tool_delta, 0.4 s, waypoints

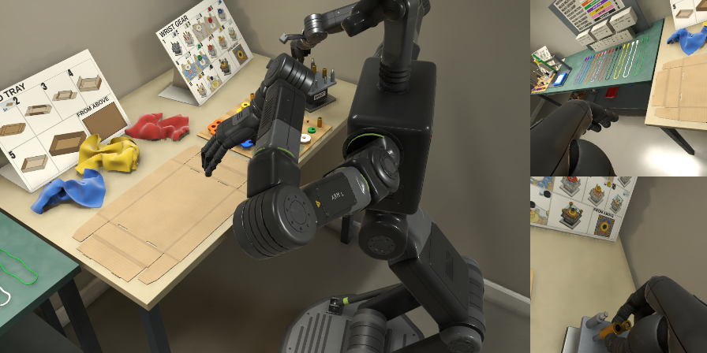R 88 929 1728, -1 100 5, -33 -5 94, 2, tips 16 35 124, 16 60 125, 6 45 63, -10 43 56, -22 41 51. L -77 682 870, 0 100 -1, 100 0 7, 96, tips 15 12 123, 21 -106 124, 4 -106 125, -13 -107 122, -28 -104 102. Base. Camera 1069, -2 64 77, 100 3 0

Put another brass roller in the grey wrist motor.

R500500512500500500498t501515495i502486495m500500501r500500500l501499500 L500500500 B500500500
